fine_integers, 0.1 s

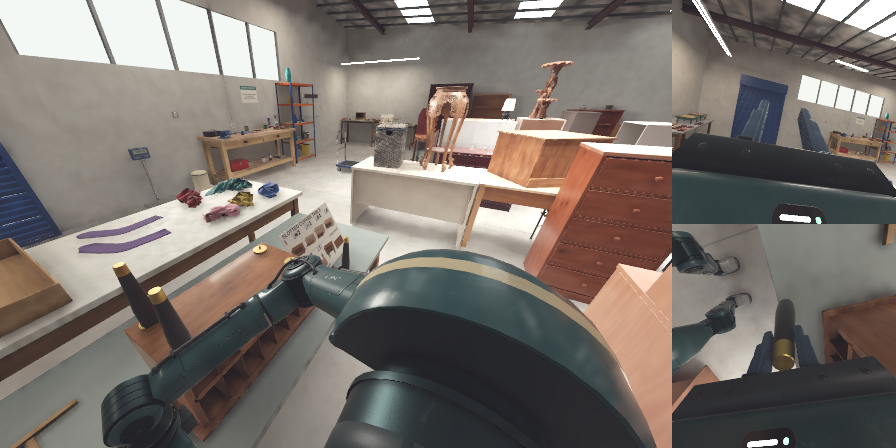R 395 -72 201, 0 0 -100, 100 0 0, 28. L 521 260 782, 89 -9 46, -10 -100 0, 42. Base. Head -60 29. Camera 75 -79 784, 44 -76 -48, -87 -50 0
39453,-7211,20119,-22180,-22238,8,2808,52141,25987,78204,15957,-820,26102,4190,0,0,0,-10466,4985

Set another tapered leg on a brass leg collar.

35103,-9265,21419,-22159,-22222,83,13,52118,25983,78206,15966,-812,26103,4190,0,12,0,-10439,4992
